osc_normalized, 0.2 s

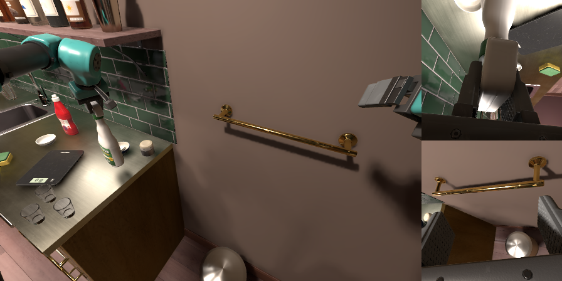R 329 -322 464, 88 -8 -47, -26 -91 -32, 94. L 691 378 305, 31 28 -91, -68 73 0, 24. Camera 58 -4 607, 81 -3 -59, -4 -100 0

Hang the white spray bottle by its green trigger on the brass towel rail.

[0.000, 0.000, 0.000, 0.000, 0.000, 0.000, -1.00, -0.013, -0.029, 0.002, 0.000, 0.001, -0.014, 0.62]
